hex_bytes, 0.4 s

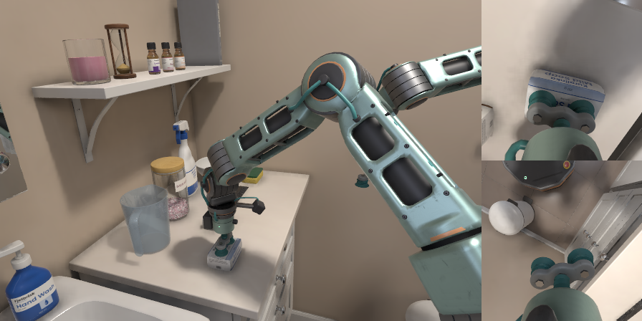R 307 333 694, 0 100 0, -91 0 -42, 40. L -58 474 638, 0 100 2, -32 2 -95, 0. Camera 501, -1 35 94, 100 4 0

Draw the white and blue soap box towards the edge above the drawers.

80080080080080080000084A7FF76F800800800FFF
